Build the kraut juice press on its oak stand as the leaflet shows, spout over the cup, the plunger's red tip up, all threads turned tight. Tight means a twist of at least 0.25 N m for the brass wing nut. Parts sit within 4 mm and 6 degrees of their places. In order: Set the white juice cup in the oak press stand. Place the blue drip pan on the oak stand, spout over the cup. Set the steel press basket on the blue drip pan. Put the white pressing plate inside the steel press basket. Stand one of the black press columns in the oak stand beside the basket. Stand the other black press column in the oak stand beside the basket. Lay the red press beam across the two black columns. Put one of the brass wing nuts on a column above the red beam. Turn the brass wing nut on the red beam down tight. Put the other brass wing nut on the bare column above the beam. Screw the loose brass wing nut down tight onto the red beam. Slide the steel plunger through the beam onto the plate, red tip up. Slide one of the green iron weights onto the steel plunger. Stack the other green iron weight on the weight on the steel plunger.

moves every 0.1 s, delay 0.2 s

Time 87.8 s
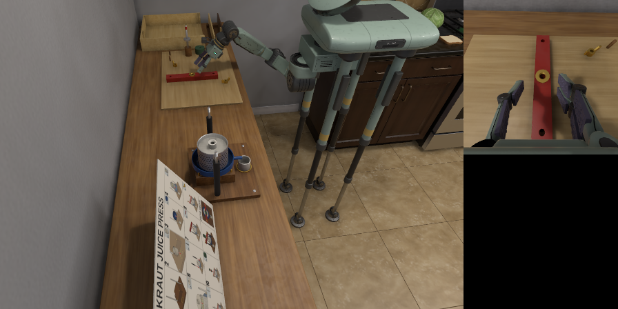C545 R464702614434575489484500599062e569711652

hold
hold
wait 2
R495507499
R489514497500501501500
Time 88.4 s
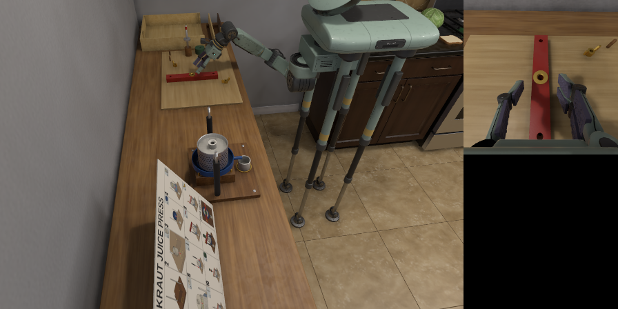C545 R464703614434575490484500599062e569711652

R485517497
R485517497
R488514498
R491510498
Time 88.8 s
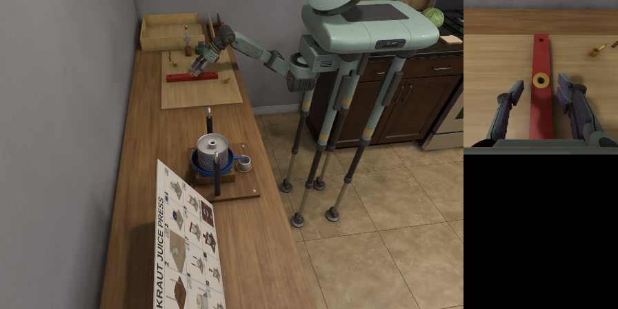C545 R459708613434574490485500599062e567714650

R495505499
hold
hold
R501500501500500500468
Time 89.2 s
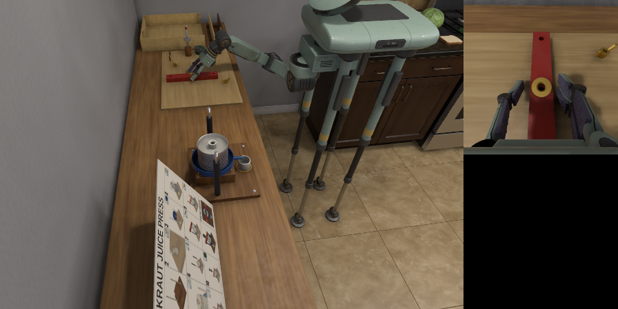C545 R455712612434574490485500599062e565716649

hold
R500500500
hold
hold
hold
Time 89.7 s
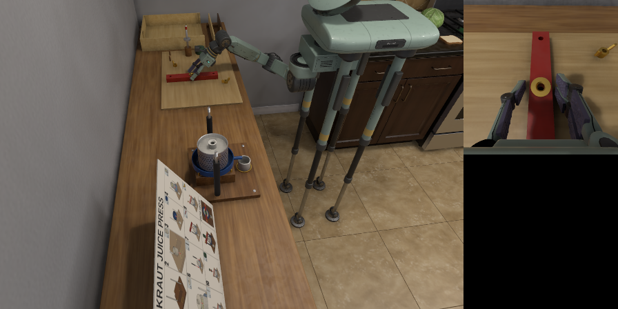C545 R456712613434574490485500599047e566716649

hold
hold
hold
hold
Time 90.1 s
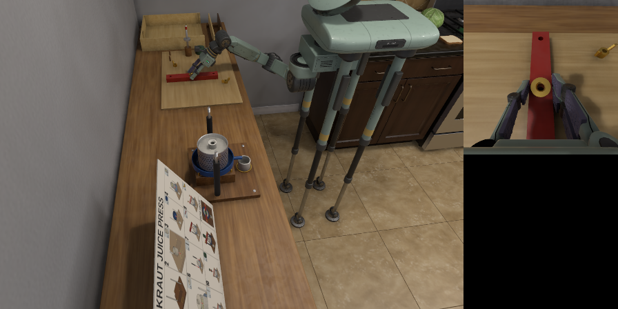C545 R455712613434574490485500599040e566716649

R501488498
R501475495500498500500e491486501
R505463484500495501500e488481501
R509458471500492501500
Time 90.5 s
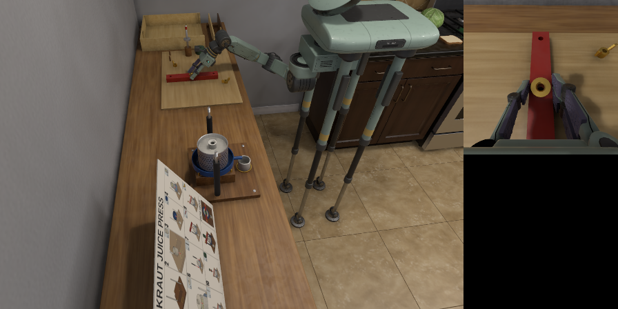C545 R456711612434574490485500599040e565715649

R511460461500490501500
R511465457500488501500
R512467454500487501500
R512469453500487501500
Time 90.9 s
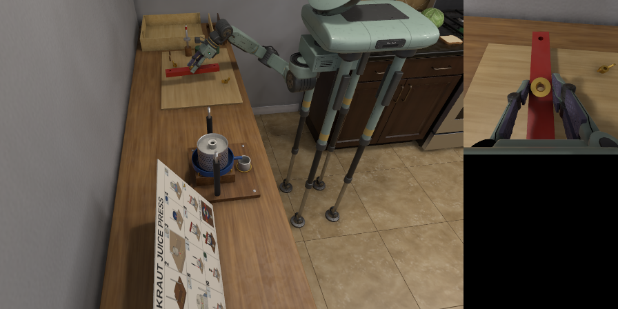C545 R458695601436575483474500597040e558705650

R512472452499487501500
R512474451499487501500
R512474450499486501500
R512475450500486500500
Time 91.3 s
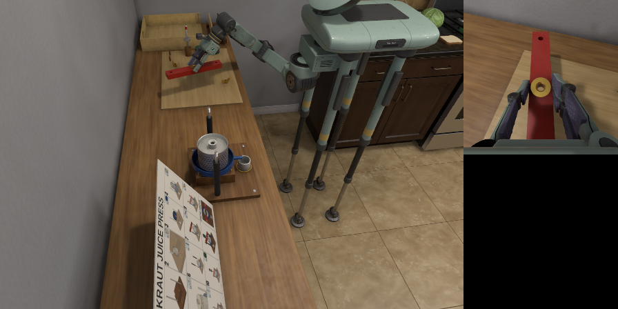C545 R463683581440574471456500590040e549696647

R512477451500487500500e472485482
R512477450499486501500e472484479
R512478450499486501500e474483478
R512479450500486500500
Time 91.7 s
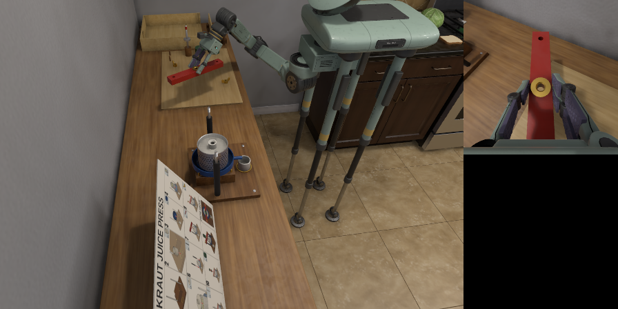C545 R468672558447574459438500579040e537687640

R512480448499486500500
R512481447499486501500
R512481447499486501500
R512482449500486500500
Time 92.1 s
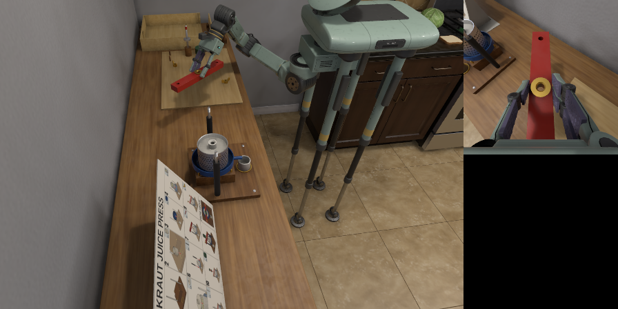C545 R473664536458574448423500564040e526679629

R512483448500486500500
R512484447499486501500
R512486448499486501500e480491460
R512487448499486500500
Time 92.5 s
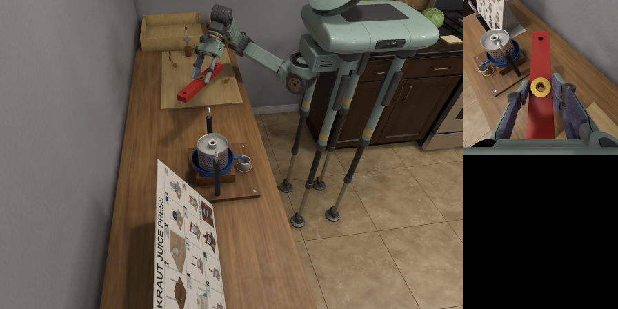C545 R478656509472575440410500543040e513669610

R511488447499486500500
R511488447500486501500
R511490449500486501500
R512491447499486500500
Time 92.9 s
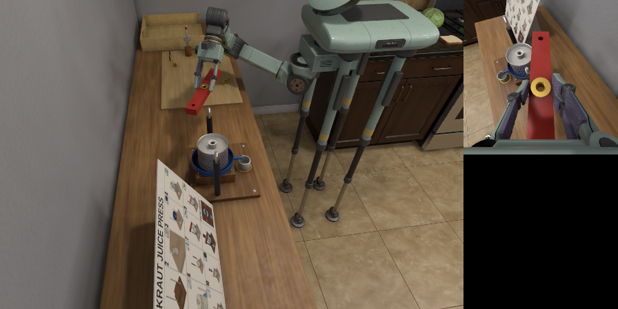C545 R483651486486574435402500522040e506664590

R511495447499486500500
R510498448499486501500
R510502452499487501500
R509506460499490500500
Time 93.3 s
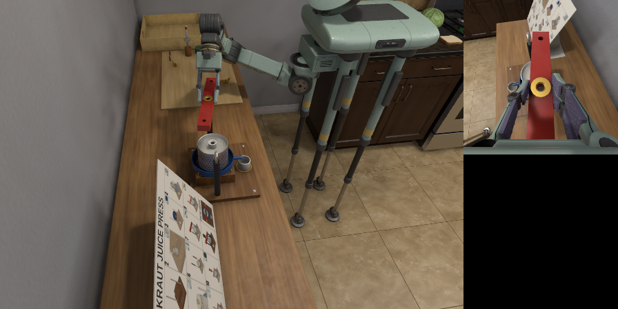C545 R487649465499575434400501503040e504661574

R505508475499494500500
R502508488499497500500e498509488
R500506497
R500504500500499500500
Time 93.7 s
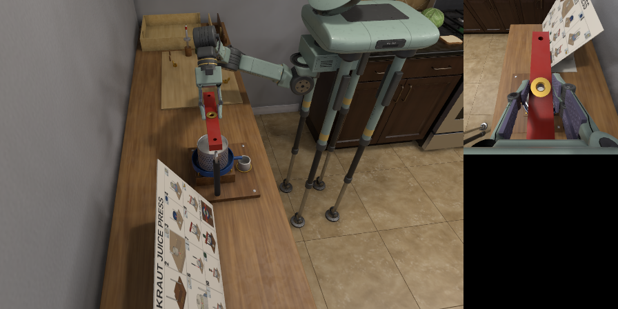C545 R490653447509574434401500486040e504663556

hold
hold
hold
hold
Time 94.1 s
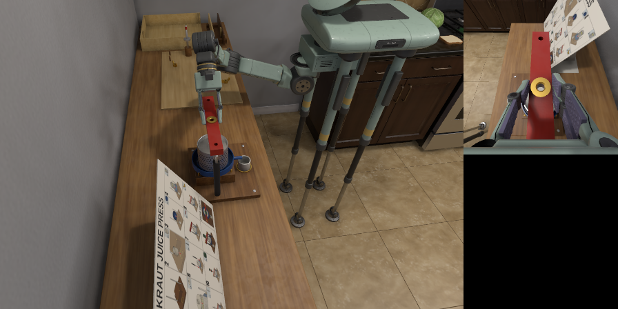C545 R490655446510575434401500485040e503664556

hold
hold
R501498501
hold
hold
R500497501
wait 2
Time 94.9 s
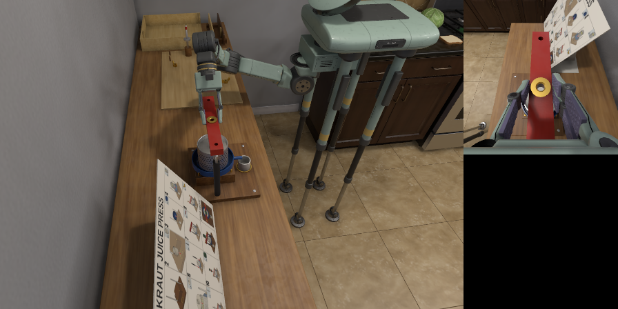C545 R490655447510575434401500485040e503664556

R501499501499501500500
R501501501
R500503501
R500503501
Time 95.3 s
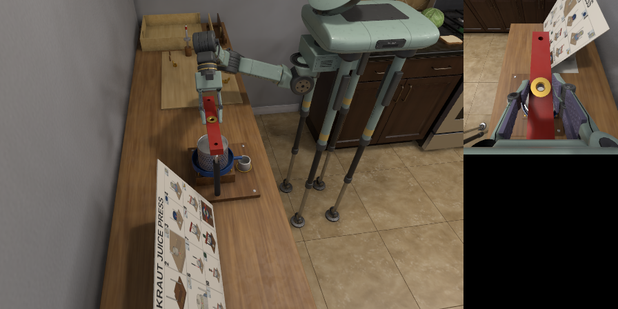C545 R491655447510574434401500486040e503664557

R500504501
R501504501
R501502501
R500499501
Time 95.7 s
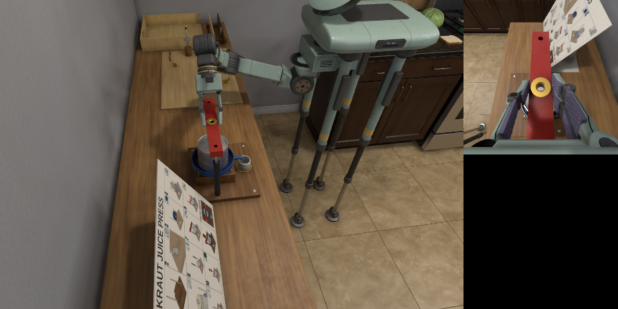C545 R491658447510574434401500486040e502666558

hold
hold
R500501501498500502500
R501505501497499503500
R501506502
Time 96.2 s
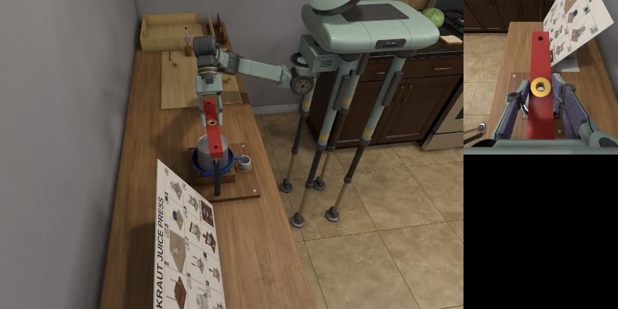C545 R490658447509574433401500486040e502666558

R500505501
R500505501
R501505501
R501502501
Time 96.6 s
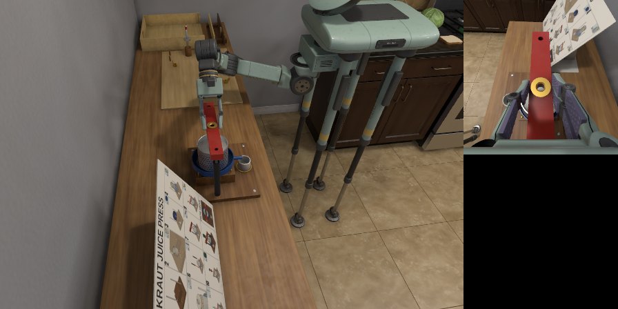C545 R491661447508573432401497485040e501669560

hold
hold
R500504500501500499500
R500510500502500498500
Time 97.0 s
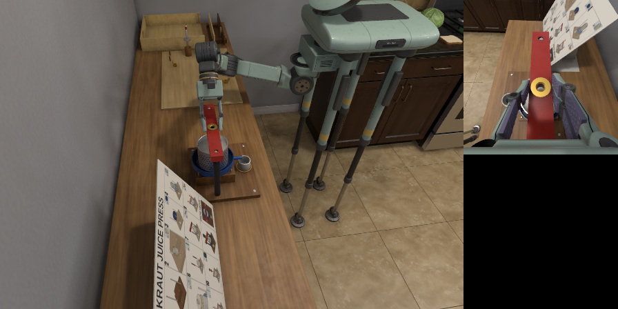C545 R491663447508573432401497485040e501670561

R500511500
R500507500
R500502501500500500500
R500499501
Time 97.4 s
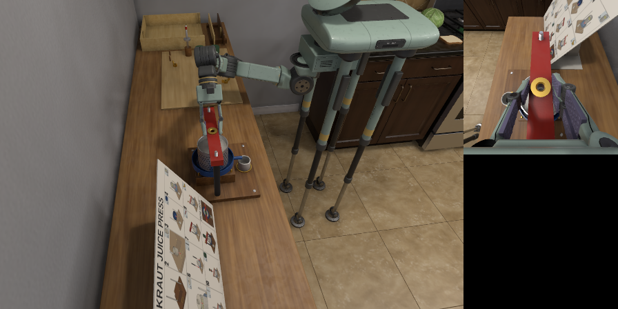C545 R491668446509574433401499485040e501672561

hold
hold
R500500500500500500522
hold
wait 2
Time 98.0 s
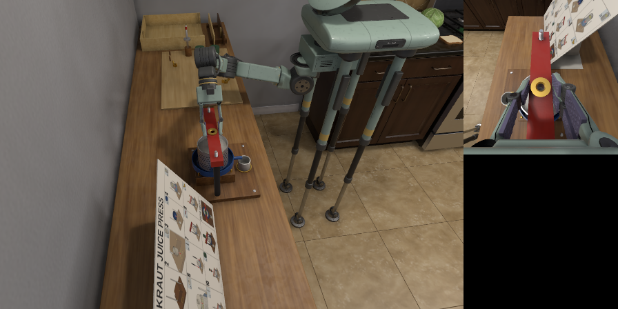C545 R491668447510574433401499485040e501672561

hold
hold
hold
hold
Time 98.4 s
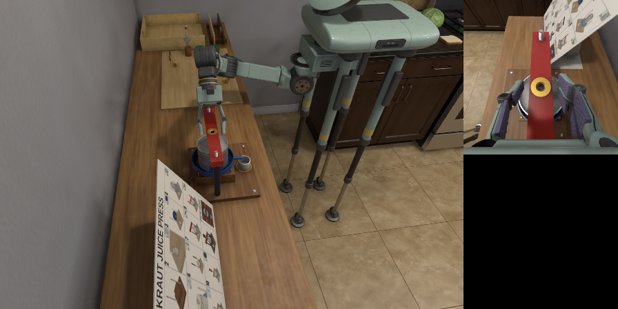C545 R491668447510574433401499485062e501672561

hold
hold
R500501500
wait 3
R499491508
R497482516
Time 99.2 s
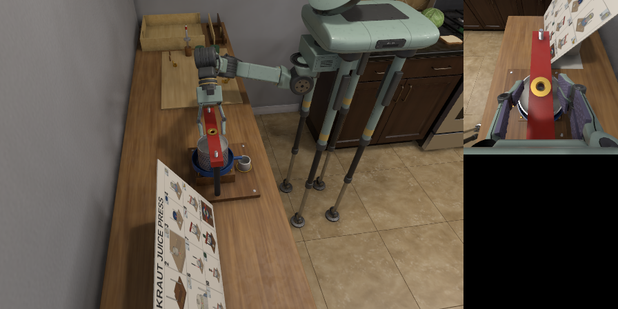C545 R491668447510574433401499485062e501673561

R497478520
R497479518
R498479512
R499481505
